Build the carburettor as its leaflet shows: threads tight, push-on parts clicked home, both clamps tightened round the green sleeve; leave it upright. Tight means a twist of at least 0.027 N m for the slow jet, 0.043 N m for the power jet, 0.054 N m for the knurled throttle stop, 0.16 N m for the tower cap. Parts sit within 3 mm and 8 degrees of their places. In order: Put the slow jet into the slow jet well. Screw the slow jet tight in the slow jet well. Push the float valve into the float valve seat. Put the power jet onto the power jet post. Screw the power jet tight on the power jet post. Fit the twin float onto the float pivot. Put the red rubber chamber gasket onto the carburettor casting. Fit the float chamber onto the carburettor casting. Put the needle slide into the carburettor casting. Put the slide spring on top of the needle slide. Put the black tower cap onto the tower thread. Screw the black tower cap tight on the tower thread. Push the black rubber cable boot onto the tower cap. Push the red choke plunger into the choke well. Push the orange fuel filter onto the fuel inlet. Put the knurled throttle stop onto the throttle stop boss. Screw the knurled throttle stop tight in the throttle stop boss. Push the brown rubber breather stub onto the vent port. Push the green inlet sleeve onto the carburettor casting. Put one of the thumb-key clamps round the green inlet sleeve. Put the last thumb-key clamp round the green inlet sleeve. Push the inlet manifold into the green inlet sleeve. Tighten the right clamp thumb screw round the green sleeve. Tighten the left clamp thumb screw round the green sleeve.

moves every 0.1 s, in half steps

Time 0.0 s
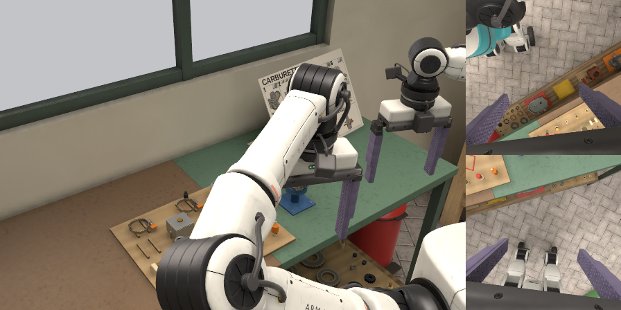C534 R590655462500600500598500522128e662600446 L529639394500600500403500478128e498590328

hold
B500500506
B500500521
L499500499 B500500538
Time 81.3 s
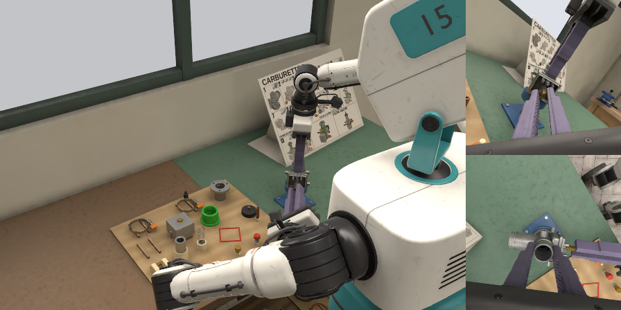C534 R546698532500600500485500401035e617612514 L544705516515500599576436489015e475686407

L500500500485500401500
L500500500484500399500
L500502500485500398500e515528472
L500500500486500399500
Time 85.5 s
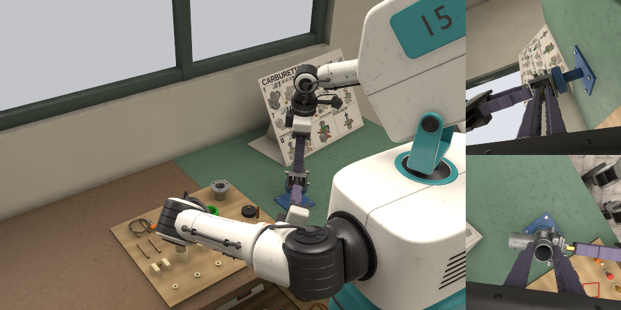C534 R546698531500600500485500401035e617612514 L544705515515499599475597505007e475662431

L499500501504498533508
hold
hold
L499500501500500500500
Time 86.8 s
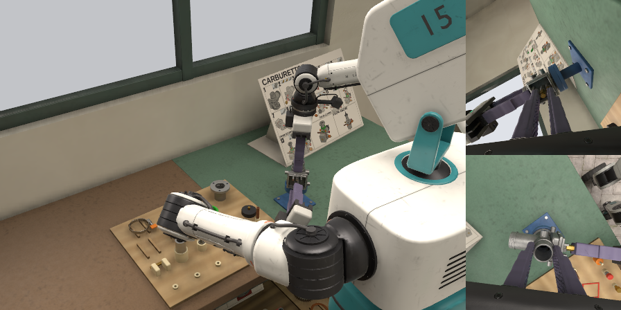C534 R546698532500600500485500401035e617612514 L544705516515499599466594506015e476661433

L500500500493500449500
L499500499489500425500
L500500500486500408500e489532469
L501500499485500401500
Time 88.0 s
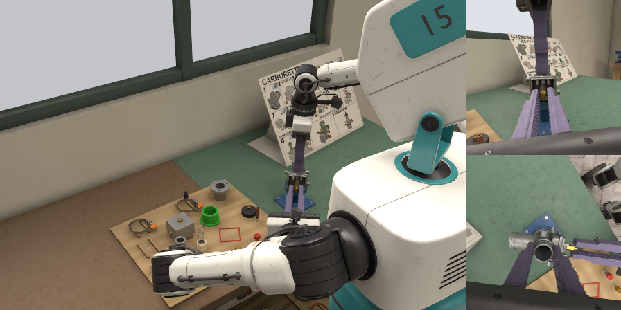C534 R546698532500600500485500401035e617612514 L544705516514499599597480486015e474681413

L499500499485502401500
L500500500485502401500e508526473
L501500499485500398500
L501500499485500398500e513528473
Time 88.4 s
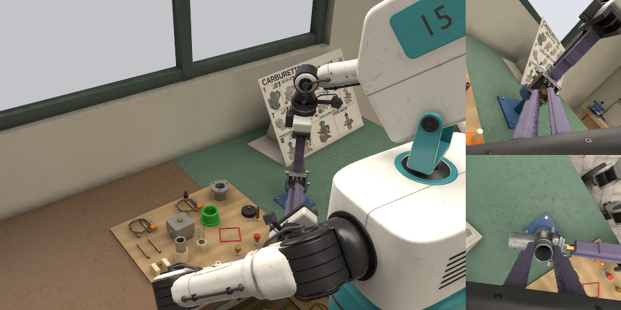C534 R546698532500600500485500401035e617612514 L544705516515500599555417492015e475687406

L500500500486500399500
L499500501485500401500
L500500500484500399500e516526473
L500500497485500398500
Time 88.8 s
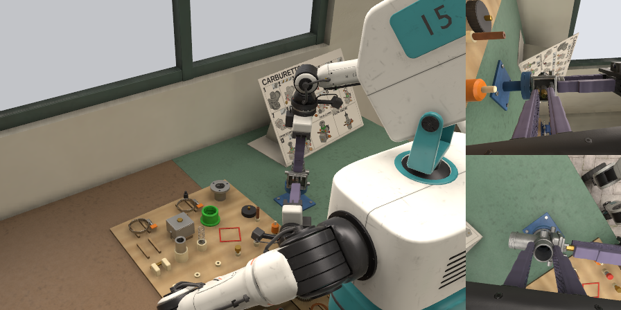C534 R546698532500600500485500401035e617612514 L544705516514500599481402503015e479693400

L501500499486500402500e519526473
L500500500489500419500
L500498500491500439500
L500500500495500466500
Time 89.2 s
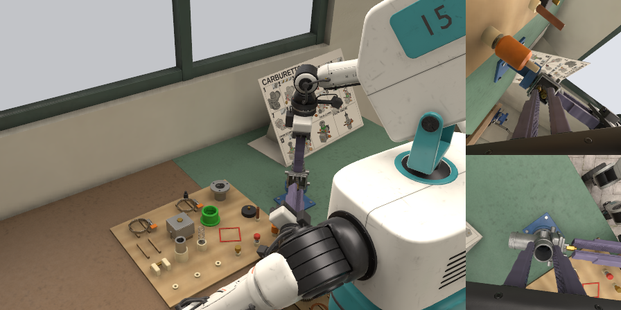C534 R546698532500600500485500401035e617612514 L544705516514499599430429510015e483698395

hold
hold
L500500500501500501485
hold
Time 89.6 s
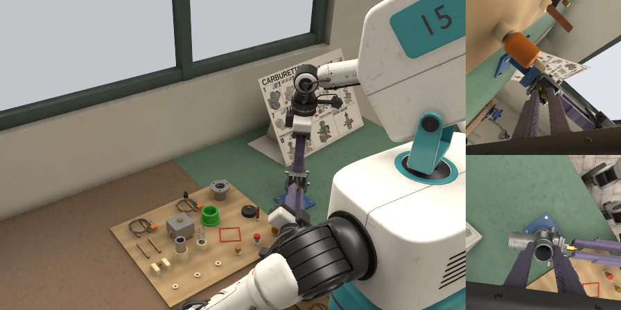C534 R546698532500600500485500401035e617612514 L544705516514499599424436510015e483699394

hold
hold
hold
hold
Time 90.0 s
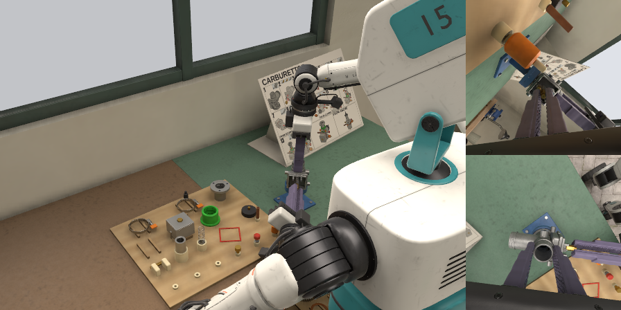C534 R546698531500600500485500401035e617612514 L544705516514499599424436510010e483699394

L501500499499500504500
L501500499502500523500
L501500499508500548500
L500500500511500575500e478476524
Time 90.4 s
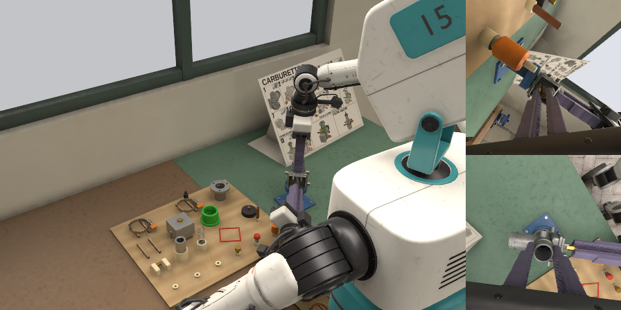C534 R546698531500600500485500401035e617612514 L544705516514499599433427509010e482698396

L500500500514500592500
L500500500515500599500
L501500499514500601500e481470529
L501500499514500601500
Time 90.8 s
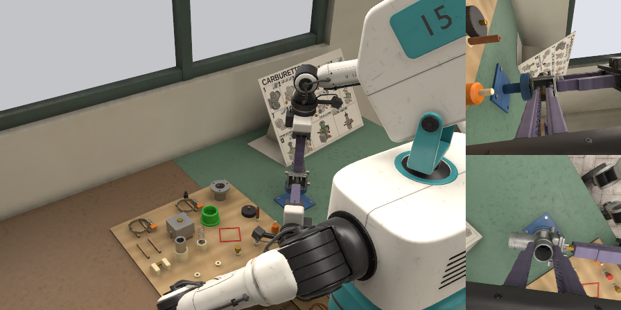C534 R546698531500600500485500401035e617612514 L544705516514499599506400498010e478691402

L500502500514502601500
L500502500515502602500e487470529
L500502500516500601500
L500502500515500599500
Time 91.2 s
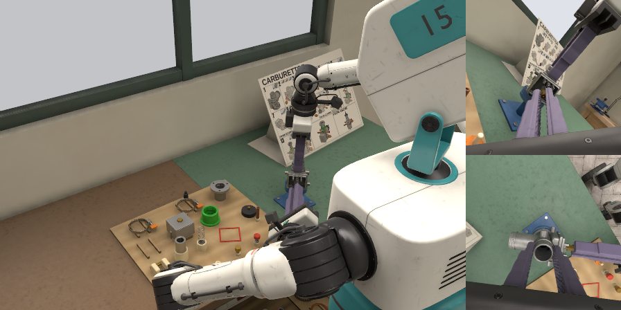C534 R546698531500600500485500401035e617612514 L544705516514499599574434488010e475685408

L500502500514500601500e492468532
L500502500514498601500
L500502500514498601500
L500502500514500601500e495466532
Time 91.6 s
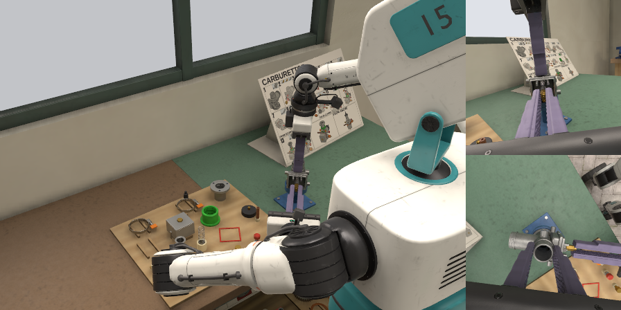C534 R546698531500600500485500401035e617612514 L544705516514499599599496486010e473679415

L500502500515500602500
L500502500515500602500
L500502500514500601500e502464534
L499502501514498601500
